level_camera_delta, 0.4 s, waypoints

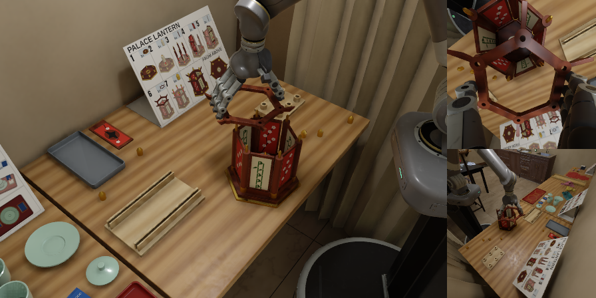R 82 720 947, -1 100 1, -95 -1 -30, 152, tips 0 -100 172, 30 93 177, 0 93 176, -30 93 176. Base. Camera 969, 1 69 72, 100 -2 0

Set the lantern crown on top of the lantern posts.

R550509433499501499500t500519508i500491503m500491504r500490504 B500500500
